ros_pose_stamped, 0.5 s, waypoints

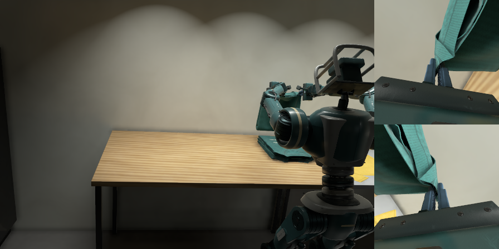R 782 -230 365, 96 -5 -29, 28 -2 96, 7. L 794 -2 363, 96 -6 -29, -29 2 -96, 7. Base. Camera -1154 886 695, 95 -17 -28, -16 -99 7
right_pose: {position: {x: 0.7824, y: -0.2299, z: 0.3649}, orientation: {x: 0.582, y: 0.551, z: 0.411, w: 0.434}}
right_gripper: {position: 0.0071}
left_pose: {position: {x: 0.7945, y: -0.0024, z: 0.3627}, orientation: {x: -0.550, y: 0.584, z: -0.436, w: 0.408}}
left_gripper: {position: 0.0072}
base: {forward: 0.0000, left: 0.0000, turn_left: 0.000}

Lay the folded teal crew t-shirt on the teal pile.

right_pose: {position: {x: 0.6385, y: -0.2214, z: 0.2395}, orientation: {x: 0.676, y: 0.638, z: 0.254, w: 0.268}}
right_gripper: {position: 0.0059}
left_pose: {position: {x: 0.6517, y: 0.0069, z: 0.2384}, orientation: {x: -0.638, y: 0.677, z: -0.269, w: 0.251}}
left_gripper: {position: 0.0057}
base: {forward: 0.0000, left: 0.0001, turn_left: 0.000}
